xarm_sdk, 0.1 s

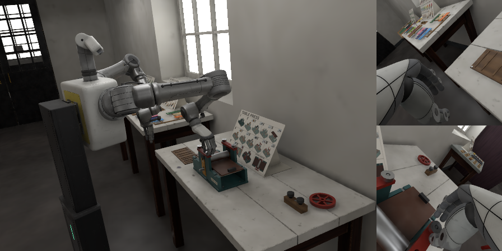R 516 -196 188, 0 0 -100, 0 -100 0, 32, tips 14 25 134, 24 74 135, 6 74 135, -11 74 131. L 453 279 162, 0 0 -100, -51 -86 0, 38, tips 14 -24 134, 25 -78 136, 6 -78 136, -11 -78 131. Base. Camera -387 -1289 794, 56 77 -31, 78 -61 -11
right.set_servo_cartesian([516.4, -195.8, 187.9, 179.9, 0.1, 0.0])
right.set_gripper_position(266)
right.move_thumb(14.4, 25.2, 134.3)
right.move_index(24.4, 73.6, 134.9)
right.move_middle(6.4, 74.1, 135.3)
right.move_ring(-11.5, 74.3, 131.4)
left.set_servo_cartesian([453.2, 278.9, 162.4, -179.9, -0.2, -30.8])
left.set_gripper_position(310)
left.move_thumb(14.2, -23.7, 134.0)
left.move_index(24.6, -77.6, 135.6)
left.move_middle(6.4, -77.7, 135.5)
left.move_ring(-11.1, -78.3, 131.5)
base.move(0.0, 0.0, 0.0)

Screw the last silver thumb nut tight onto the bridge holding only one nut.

right.set_servo_cartesian([516.7, -192.5, 188.0, 179.9, 0.0, -0.1])
right.set_gripper_position(228)
right.move_thumb(15.4, 30.2, 134.3)
right.move_index(24.1, 72.8, 135.4)
right.move_middle(6.4, 74.2, 135.3)
right.move_ring(-11.5, 74.0, 131.6)
left.set_servo_cartesian([453.6, 279.1, 162.1, -179.8, -0.2, -30.8])
left.set_gripper_position(311)
left.move_thumb(14.4, -23.7, 134.0)
left.move_middle(6.7, -78.3, 134.8)
left.move_ring(-11.1, -78.8, 131.4)
base.move(0.1, 0.0, 0.0)
